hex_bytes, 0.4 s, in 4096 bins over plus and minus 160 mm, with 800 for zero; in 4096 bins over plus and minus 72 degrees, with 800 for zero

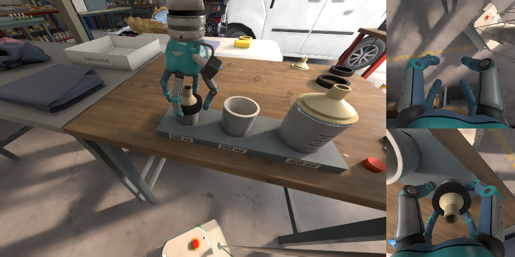R -13 175 258, -1 100 -1, -94 -1 34, 74, tips 0 -44 123, 44 0 123, 0 44 123, -44 0 123. L -453 32 38, 0 100 0, 93 0 36, 58, tips 0 35 123, 35 0 123, 0 -36 123, -36 0 123. Base. Head -21 46. Camera 250, 0 72 69, 100 0 0

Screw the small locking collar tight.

8078037F38008008009F380088A80179280080180075D80A8A18008008008008008008008008A4800800800800800800800800800800800800800800800800800
